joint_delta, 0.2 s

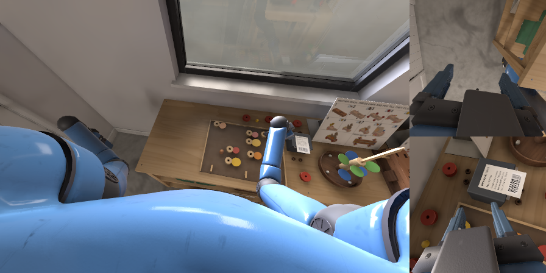R joints 10 14 89 -34 -78 55, 575 -429 932, 27 -61 -74, -91 -41 0, 53. L joints 59 27 77 0 -104 -60, 341 659 918, 0 0 -100, 0 -100 0, 94. Torso joints 742. Base. Camera 94 10 1650, 47 7 -88, 15 -99 0

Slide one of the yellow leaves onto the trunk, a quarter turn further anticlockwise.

R431522429473506577500 B500500500
